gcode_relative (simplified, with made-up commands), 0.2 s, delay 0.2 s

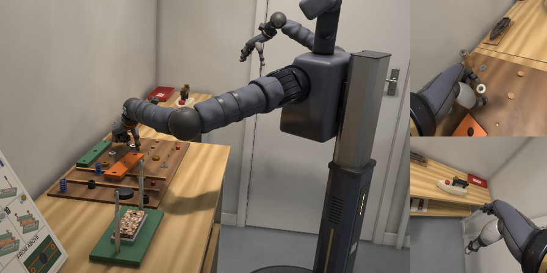R 539 -325 279, 0 0 -100, 100 1 0, 96, tips 15 -12 123, 21 106 124, 4 106 125, -13 107 122, -28 104 102. L 583 367 25, -2 -31 -95, -100 8 0, 25, tips 15 -19 124, 15 -75 126, 6 -44 74, -10 -40 66, -21 -39 60. Base. Camera -587 1397 621, 59 -74 -33, -77 -64 6

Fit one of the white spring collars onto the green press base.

T2 G91 G1 X-1.0 Y0.1 Z0.1 A0.0 B0.0 C0.0 S17.3
T2 M100 (thumb) 1.0 -0.9 -1.0
T2 M100 (index) 0.0 1.0 0.0
